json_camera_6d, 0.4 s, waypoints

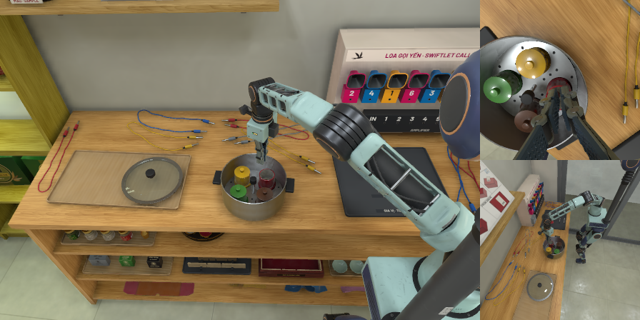R 74 -8 1195, 3 68 74, 51 -65 57, 6. Base. Camera 1006, -3 -68 -73
{"arm": {"position": [0.074, -0.008, 1.195], "rotation": [-0.862, -0.354, 0.363, 0.506, -0.647, 0.571], "gripper": 0.006}, "base": [0.000, 0.000, 0.000]}

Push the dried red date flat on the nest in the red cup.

{"arm": {"position": [0.077, -0.003, 1.192], "rotation": [-0.861, -0.354, 0.364, 0.507, -0.647, 0.570], "gripper": 0.000}, "base": [0.000, 0.000, 0.000]}
